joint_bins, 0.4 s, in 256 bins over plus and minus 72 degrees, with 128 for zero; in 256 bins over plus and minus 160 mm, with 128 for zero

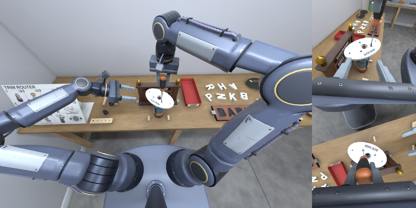R joints -23 20 18 83 -21 91 56, 401 -55 373, 1 0 -100, 23 97 1, 29. L joints 72 42 88 116 -5 43 109, 407 102 290, 16 -87 -47, -98 -18 -1, 60. Torso joints 586. Base. Head -3 56. Camera 43 -3 728, 55 -3 -83, -6 -100 0

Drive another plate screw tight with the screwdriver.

137 129 141 129 125 129 51 0 128 128 128 128 128 128 128 140 128 128 128 128 128 128
